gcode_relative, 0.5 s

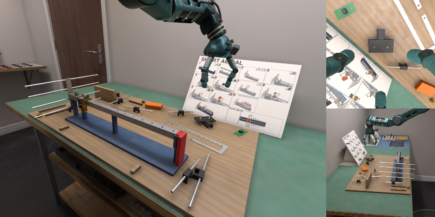R 642 -189 190, 0 0 -100, -29 96 0, 88, tips 0 -52 153, 45 26 153, -45 26 153. Base. Camera 40 -362 315, 78 50 -38, 56 -83 5

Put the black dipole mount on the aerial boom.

G91 G1 X-0.7 Y0.0 Z-50.6 A0.0 B0.0 C0.0 S88.1
